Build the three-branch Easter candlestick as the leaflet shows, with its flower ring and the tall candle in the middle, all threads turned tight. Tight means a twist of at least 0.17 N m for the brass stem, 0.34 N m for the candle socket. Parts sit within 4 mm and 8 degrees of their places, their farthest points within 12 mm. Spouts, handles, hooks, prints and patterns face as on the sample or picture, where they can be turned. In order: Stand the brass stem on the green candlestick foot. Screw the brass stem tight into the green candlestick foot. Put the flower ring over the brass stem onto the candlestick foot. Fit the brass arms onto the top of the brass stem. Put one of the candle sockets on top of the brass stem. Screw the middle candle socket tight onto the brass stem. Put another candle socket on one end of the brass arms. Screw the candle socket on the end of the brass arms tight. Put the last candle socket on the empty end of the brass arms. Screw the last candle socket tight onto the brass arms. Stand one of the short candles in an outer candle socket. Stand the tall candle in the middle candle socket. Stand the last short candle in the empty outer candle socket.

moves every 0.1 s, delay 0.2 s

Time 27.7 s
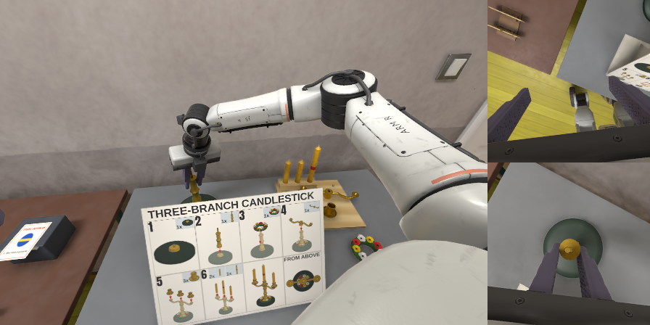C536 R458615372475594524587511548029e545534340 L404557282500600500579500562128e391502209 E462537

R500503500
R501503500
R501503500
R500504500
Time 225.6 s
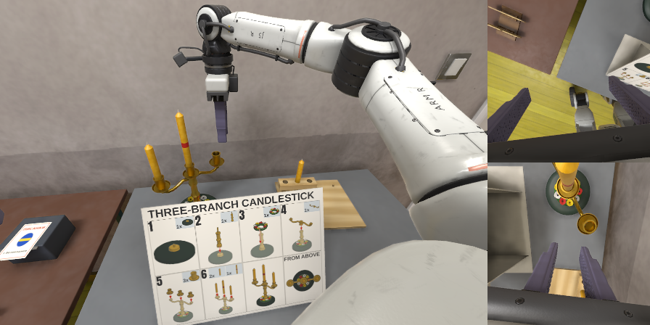C536 R491575380499600500499500600036e552518337 L404557282500600500579500562128e391502209 E462537

R554518520
R554520520
R553521520
R551522520500500499500
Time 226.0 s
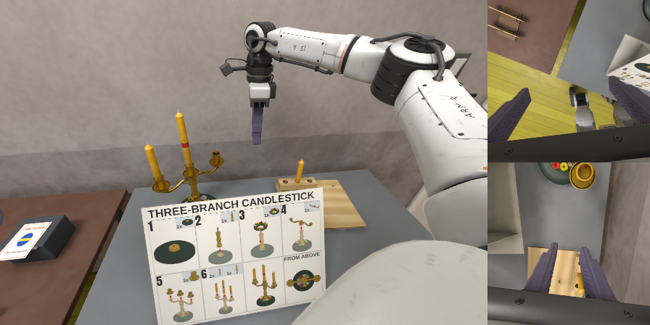C536 R515583389499600500499500600036e568523336 L404557282500600500579500562128e391502209 E462537

R550523520
R550525521
R549528520
R543529517
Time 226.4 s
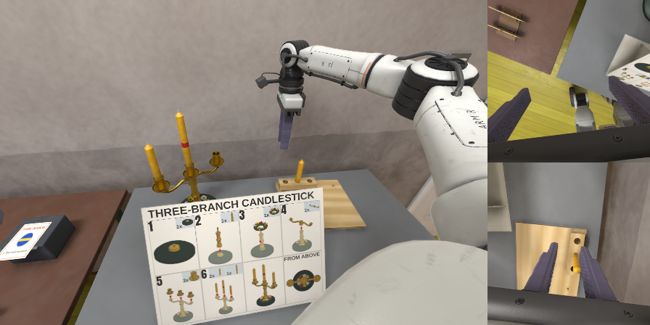C536 R537594398500600500499500600036e577529335 L404557282500600500579500562128e391502209 E462537

R535529515
R523526510
R512520505
R504511502
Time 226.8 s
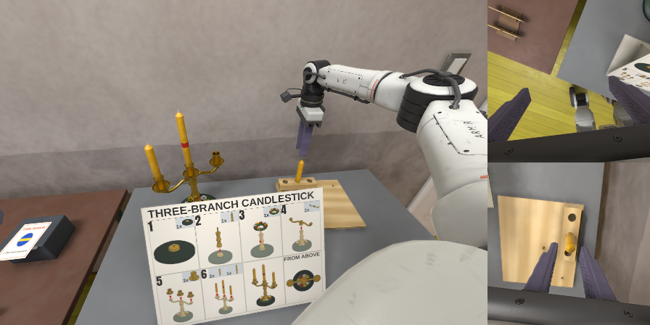C536 R553606404500600499499501600036e579534334 L404557282500600500579500562128e391502209 E462537

hold
hold
hold
R500507500
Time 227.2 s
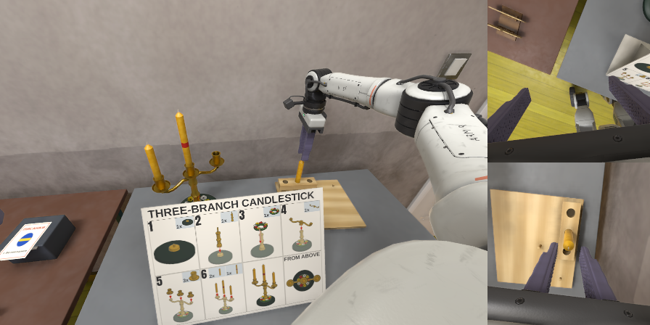C536 R554609405500600500499500600036e579536335 L404557282500600500579500562128e391502209 E462537

R500516500
R500526500e497507502
R500534500e495509503
R500537500
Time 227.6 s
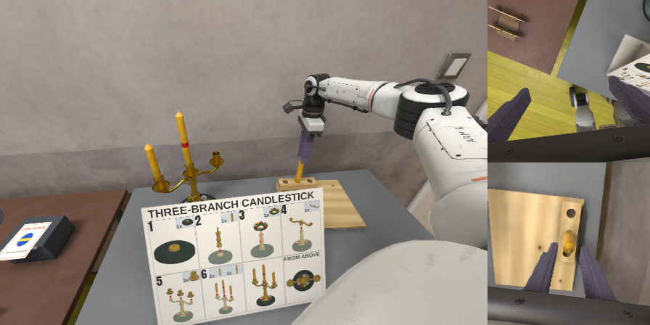C536 R554616405500600500499500600036e578538335 L404557282500600500579500561128e391502209 E462537

R500535500
R500527500
R500518500
R500508500
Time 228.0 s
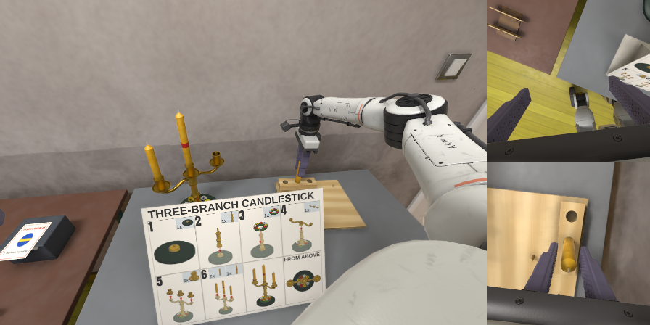C536 R554631405500600500499500600036e576543336 L404557282500600500579500562128e391502209 E462537

R500502501
hold
R500500500500500500464
hold
hold
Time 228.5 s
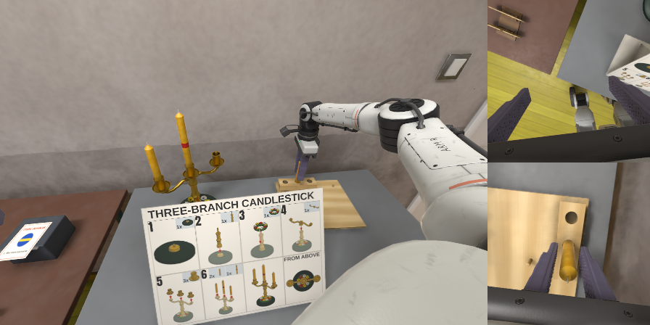C536 R554633405500600500499500600036e575544336 L404557282500600500579500562128e391502209 E462537

hold
hold
hold
R500489500
R499476500
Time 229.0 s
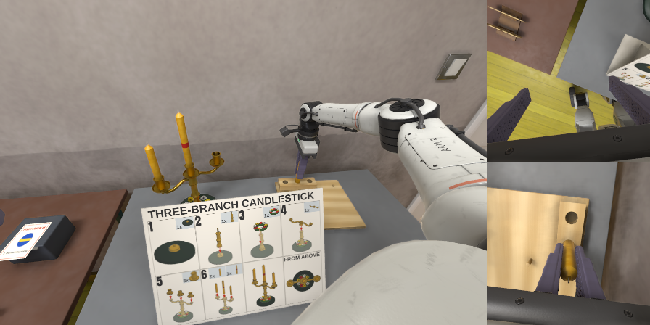C536 R554633405500600500499500600019e575544336 L404557282500600500579500562128e391502209 E462537

R491463498
R480455496
R467454493
R457457491
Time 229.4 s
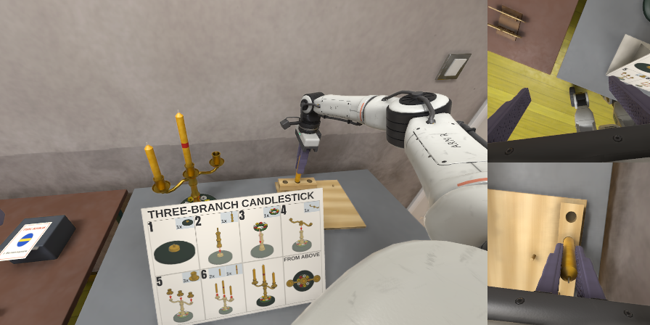C536 R551621404500600500499500600019e577538335 L404557282500600500579500562128e391502209 E462537

R452460490
R450462489e476480505
R448465489
R448466489
